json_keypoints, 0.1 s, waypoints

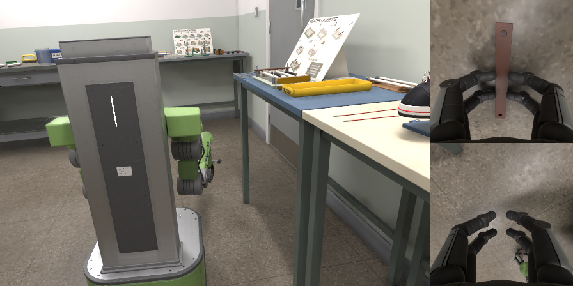R 522 -280 235, 0 0 -100, -94 35 0, 17, tips 18 -16 146, 18 16 146, -18 17 146, -18 -17 147. L 515 91 2, 0 0 -100, -90 43 0, 16, tips 18 17 130, 18 -15 131, -18 -16 131, -18 16 131. Base. Camera -1078 -247 1055, 94 -5 -35, -8 -100 -6
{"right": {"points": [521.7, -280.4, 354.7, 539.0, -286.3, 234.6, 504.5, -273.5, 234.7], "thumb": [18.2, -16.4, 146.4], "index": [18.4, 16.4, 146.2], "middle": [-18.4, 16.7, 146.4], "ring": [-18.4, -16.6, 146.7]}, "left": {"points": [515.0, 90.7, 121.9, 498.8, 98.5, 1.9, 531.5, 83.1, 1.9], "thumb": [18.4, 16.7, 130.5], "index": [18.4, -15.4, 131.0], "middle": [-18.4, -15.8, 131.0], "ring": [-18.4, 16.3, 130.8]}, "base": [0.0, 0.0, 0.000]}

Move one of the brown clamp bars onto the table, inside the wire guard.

{"right": {"points": [521.9, -280.8, 354.8, 538.8, -286.4, 234.7, 504.2, -273.6, 234.9], "thumb": [18.2, -16.5, 146.4], "index": [18.4, 17.2, 146.2], "middle": [-18.4, 16.6, 147.3], "ring": [-18.4, -16.3, 147.3]}, "left": {"points": [515.0, 91.0, 126.2, 505.7, 95.3, 6.2, 524.8, 86.2, 6.2], "thumb": [18.4, 14.5, 129.3], "index": [18.4, -8.6, 128.4], "middle": [-18.4, -9.1, 128.2], "ring": [-18.4, 9.2, 128.0]}, "base": [0.1, 0.4, 0.001]}
